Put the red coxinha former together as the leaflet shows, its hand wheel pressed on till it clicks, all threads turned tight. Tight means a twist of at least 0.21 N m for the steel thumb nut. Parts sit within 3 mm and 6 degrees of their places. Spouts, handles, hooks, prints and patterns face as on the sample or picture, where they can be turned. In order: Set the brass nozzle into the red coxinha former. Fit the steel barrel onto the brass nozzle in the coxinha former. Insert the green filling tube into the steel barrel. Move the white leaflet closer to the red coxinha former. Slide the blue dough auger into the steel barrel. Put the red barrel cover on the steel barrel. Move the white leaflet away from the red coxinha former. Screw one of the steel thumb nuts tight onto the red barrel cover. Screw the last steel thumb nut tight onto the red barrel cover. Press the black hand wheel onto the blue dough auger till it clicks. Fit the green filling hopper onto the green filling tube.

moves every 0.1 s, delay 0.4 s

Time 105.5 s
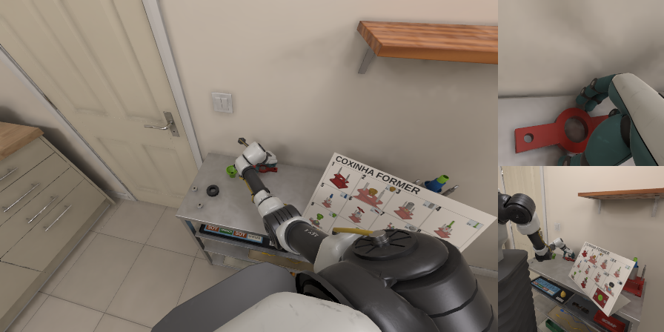C548 R522668406491599510575500567066t515506625i524588626m506586625r490540566l478539560e527617305 E473548

Rt500504500i500495500m500495500
Rt500504500i500495500m500499500
Rt500499500i500495500
R500499499t500504500i500498500m500498500
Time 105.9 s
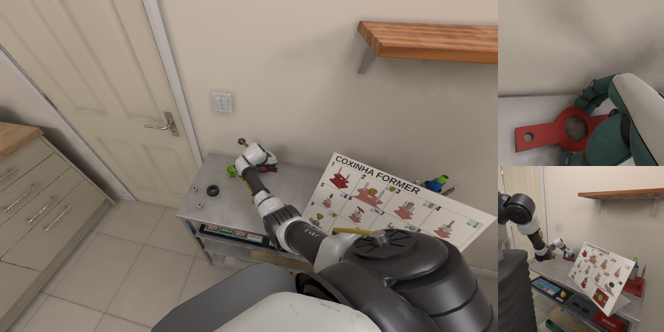C548 R522668406491599510574500567055t515511625i524581626m506580625r490540566l478539560e527617305 E473548

Rt501516498i499493499m500492498r500501498l501501498
Rt502527495i499489498m500487497r500500497
Rt502530494i498487497m499486496l501500497
Rt502530493i498485497m499484496r500500497l501500497
Ri498484497r500500497
R500492499l500500498
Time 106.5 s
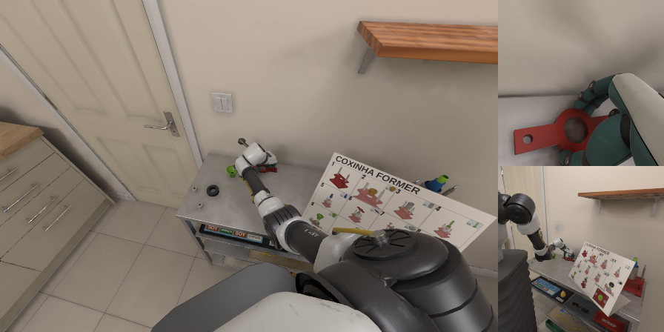C548 R522668406491599510574500567050t515513624i524578625m506578625r490540564l479540558e527617305 E473548

R500482498r500500497l500500498
R501468498501498500500
R503456497501495500500r500501497l500501498
R508449494500493500500
R513448491500492500500
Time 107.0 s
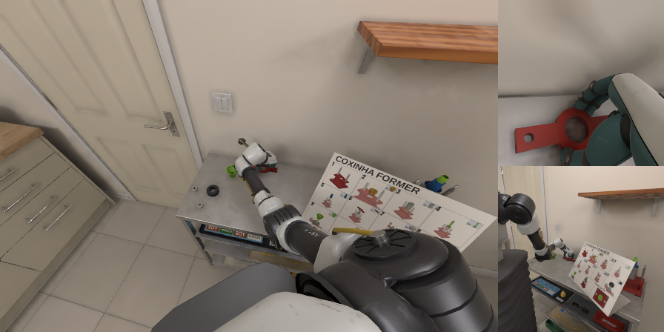C548 R522667405491599510574500567050t515513624i524578625m506578625r490540561l479540555e527617305 E473548

R518450488500492500500r500501498l500501498
R523449486500491500500
R526449483499491500500
R527449482499491500500r500502499
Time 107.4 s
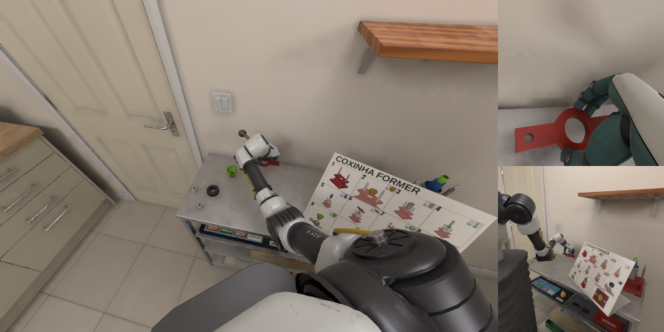C548 R524651404490599510570500571050t515513624i524578625m506578625r490541558l478540553e532618304 E473548

R528448482500491500500
R527448482500491500500
R527448482500491500500
R528447482500491500500
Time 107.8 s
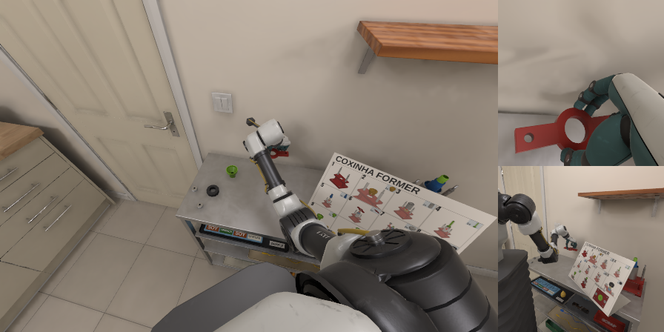C548 R533632399489599509561500579050t515513624i524578625m506578625r490542556l478541551e544619305 E473548

R527449483500492500500
R525453484500493500500
R520461487499494500500t501530493
R515469490499495500500
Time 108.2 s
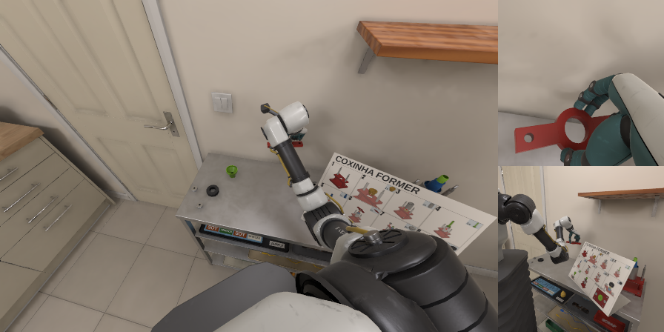C548 R544613392488599508551500586050t515513624i524578625m506578625r490543556l478541551e564612308 E473548

R508480493
R502490496500498500500
hold
hold
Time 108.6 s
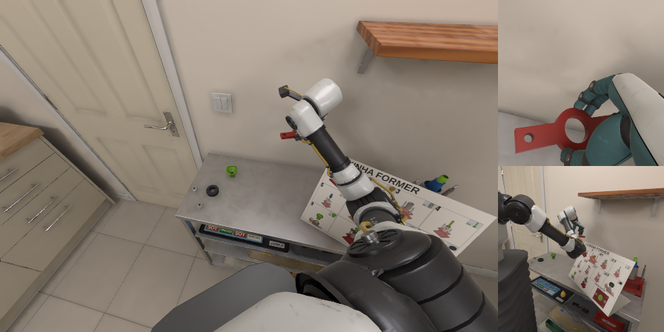C548 R553597387488599506543500590050t515513624i524578625m506578625r490543556l478541551e590594308 E473548

hold
hold
hold
hold
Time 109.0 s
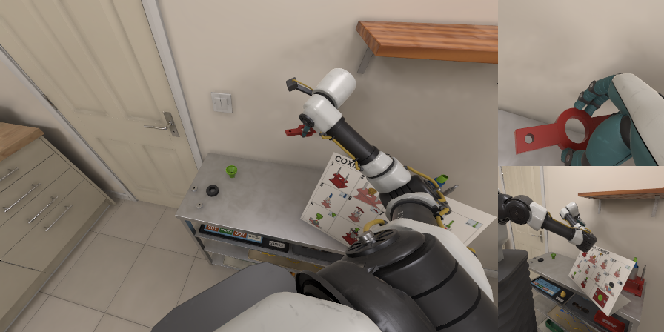C548 R554594385487599506540500592050t514513624i524578625m506578625r490543556l478541551e596587307 E473548

R498498500
hold
hold
hold
R498498500 B499499497
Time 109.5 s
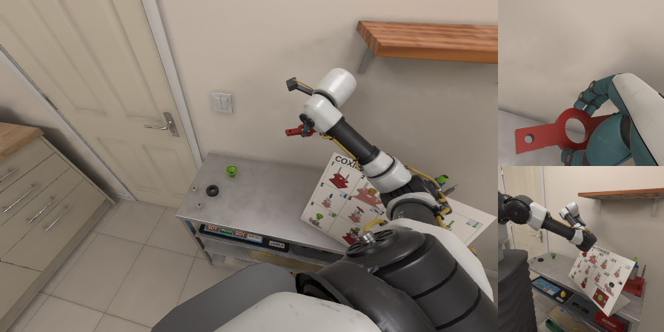C548 R554594385487599506540500592050t514513624i524578625m506578625r490543556l478541551e596587307 E473548

B494498486
B487496471
B480493456
B474491444
B469490434
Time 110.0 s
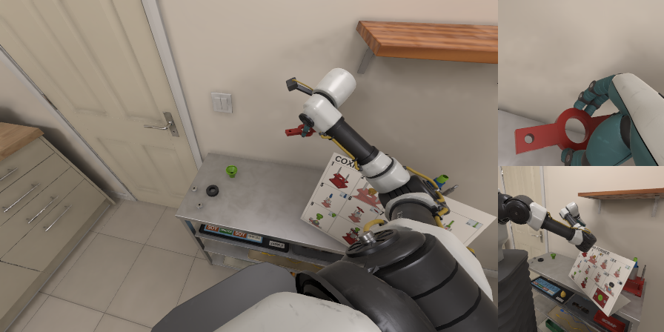C548 R554594385488599506540500592050t514513624i524578625m506578625r490543556l478541551e597588306 E473548

R501498497500500501500 B466489427
B465489423
B466489424
B468490428
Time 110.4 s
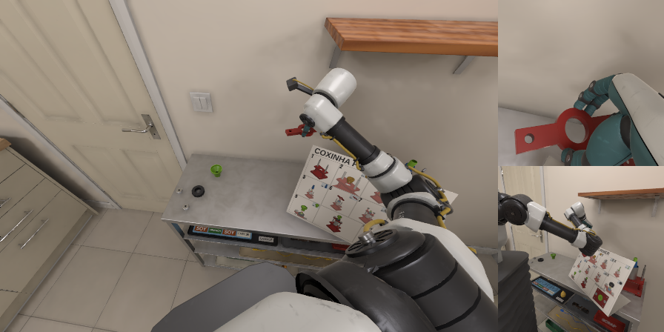C548 R555594385488599506540500591050t514513624i524578625m506578625r490543556l478541551e600587302 E473548

B471491436
B476493447
B482494460
R496499502500500499500 B489496474
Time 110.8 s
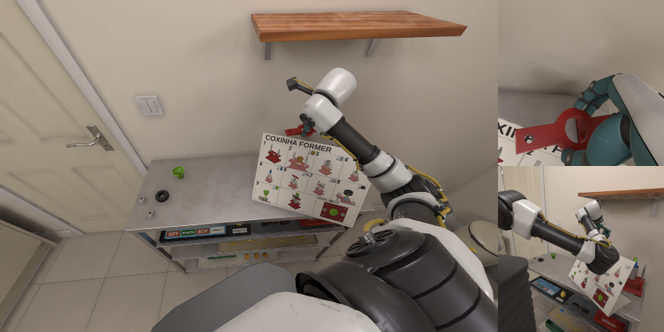C548 R554594385486599505540500591050t514513624i524578625m506578625r490543556l478541551e598587303 E473548

R495499504
hold
hold
hold
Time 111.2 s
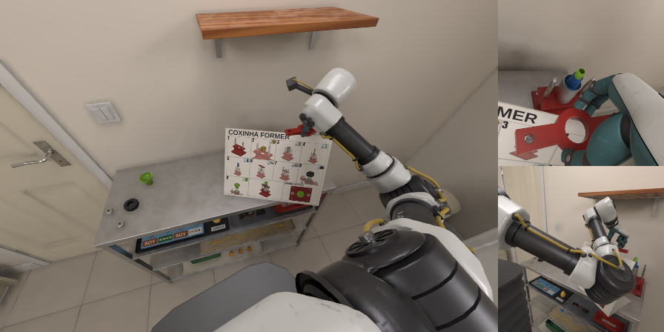C548 R554593386486599506540500592050t514513624i524578625m506578625r490543556l478541551e595588307 E473548

hold
hold
hold
hold
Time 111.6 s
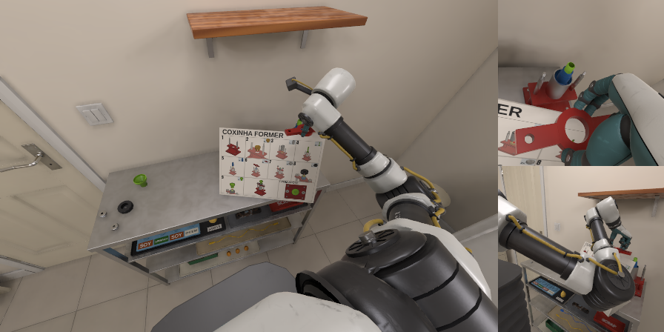C548 R554594385487599505540500591050t514513624i524578625m506578625r490543556l478541551e596588307 E473548

hold
R498498502
R499499510
R499501520500499500500
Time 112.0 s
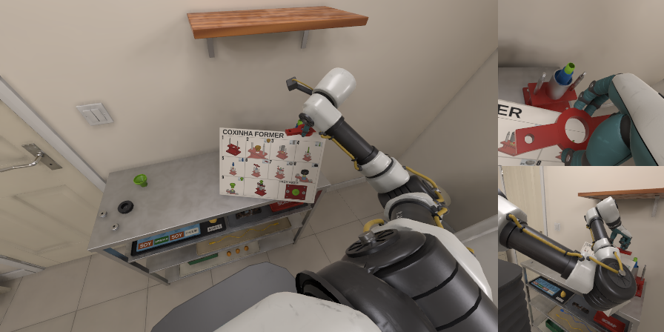C548 R554593386487599506540500591050t514513624i524578625m506578625r490543556l478541551e595588307 E473548

R499504534
R500506546500498500500
R500508553
R502508554501498499500
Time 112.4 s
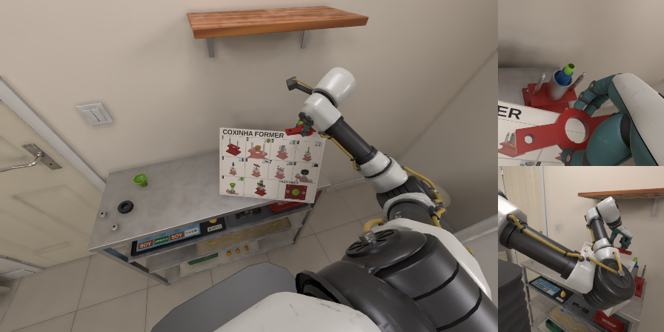C548 R554594388487599506540500591050t514513624i524577625m506578625r490543556l478541551e589592310 E473548

R504508551501498499500
R507508547501498499500
R510508539
R513510531501499499500
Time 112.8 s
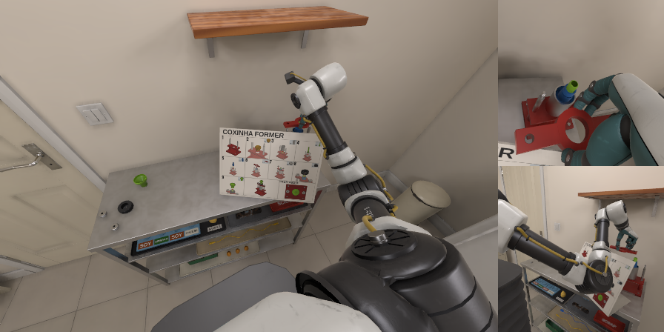C548 R555597406486599504538501592050t514513624i524577625m506578625r490543556l478541551e569597320 E473548

R514515522
R513520517502499500500
R510523510
R506522505
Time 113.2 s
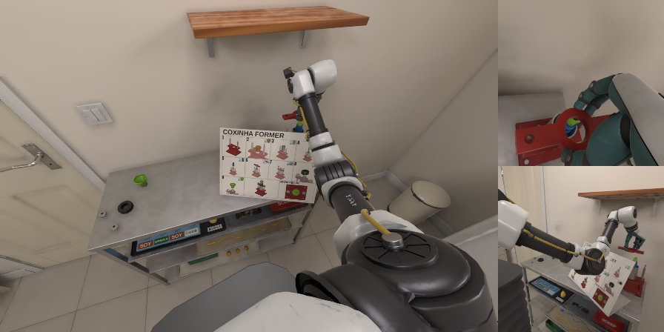C548 R558601423487599504536501593050t514513624i524577625m506578625r490543556l478541551e558591328 E473548

R502520500
R500517499500500500500
R499509498
hold
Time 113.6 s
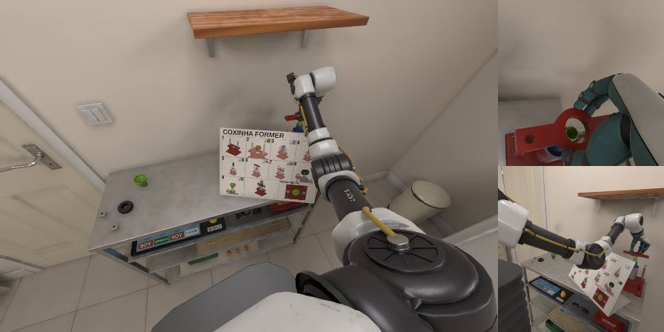C548 R562609430487599504534500594050t514513624i524577625m506578625r490543556l478541551e558590328 E473548

hold
hold
hold
hold
